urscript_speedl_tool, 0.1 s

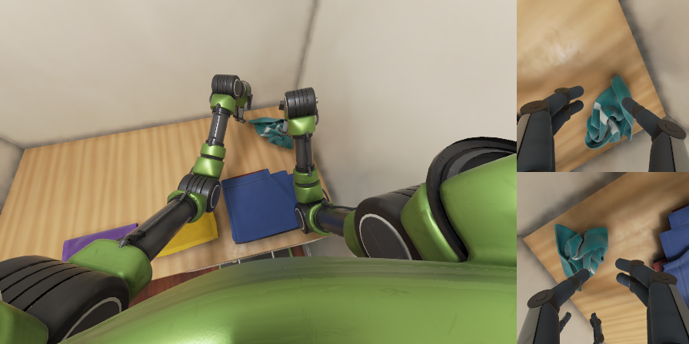R 112 588 489, -4 99 13, -12 13 -98, 36, tips 0 -27 145, 12 26 147, -12 26 147. L -58 632 598, 6 99 13, 42 -14 90, 54, tips 0 36 145, 12 -35 147, -12 -35 146. Base. Head -12 64. Camera 1582, 0 90 44, 100 0 0

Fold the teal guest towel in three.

speedl(in_tool([0.000, 0.000, 0.000, 0.00, 0.00, 0.00]), a=5) # right
rq_move(182) # right
set_thumb([0.000, 0.000, 0.000]) # right
set_index([0.000, 0.000, 0.000]) # right
set_middle([0.000, 0.000, 0.000]) # right
speedl(in_tool([-0.008, 0.062, 0.081, 0.01, 0.01, -0.05]), a=5) # left
rq_move(143) # left
set_thumb([0.000, 0.000, 0.000]) # left
set_index([0.000, 0.000, 0.000]) # left
set_middle([0.000, 0.000, 0.000]) # left
set_base([0.000, 0.000, 0.00])
set_head([0.00, 0.00])
